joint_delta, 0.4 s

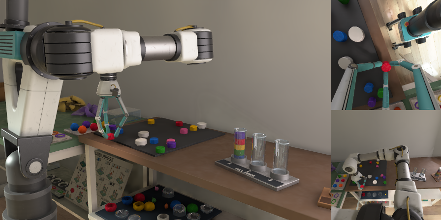R joints 98 6 -96 105 -90 84 144, 357 135 34, 0 1 -100, -69 72 0, 27, tips 0 -19 199, 17 10 199, -18 10 199. Torso joints 269. Base. Camera -293 -916 388, 64 73 -21, 75 -66 0

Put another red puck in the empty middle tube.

R527683520588529525404485t500504499i493497498m506497498 B500500500
